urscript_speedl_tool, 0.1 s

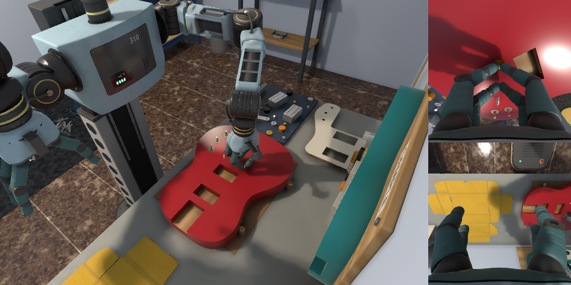R -306 363 298, 0 100 0, 60 0 80, 112, tips 19 -66 131, 19 66 131, -19 66 131, -19 -66 131. L 37 619 540, -3 100 7, -92 0 -38, 4, tips 19 9 131, 19 -11 131, -19 -5 130, -19 5 130. Base. Camera 684, -5 71 71, 100 7 0

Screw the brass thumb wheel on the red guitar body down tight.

speedl(in_tool([0.000, 0.000, 0.000, 0.00, 0.00, 0.00]), a=5) # right
rq_move(0) # right
set_thumb([0.000, 0.000, 0.000]) # right
set_index([0.000, 0.000, 0.000]) # right
set_middle([0.000, 0.000, 0.000]) # right
set_ring([0.000, 0.000, 0.000]) # right
speedl(in_tool([-0.002, -0.015, 0.001, 0.07, -0.01, 0.95]), a=5) # left
rq_move(255) # left
set_thumb([0.000, 0.000, 0.000]) # left
set_index([0.000, 0.000, 0.000]) # left
set_middle([0.000, 0.000, 0.000]) # left
set_ring([0.000, 0.000, 0.000]) # left
set_base([0.000, 0.000, 0.00])
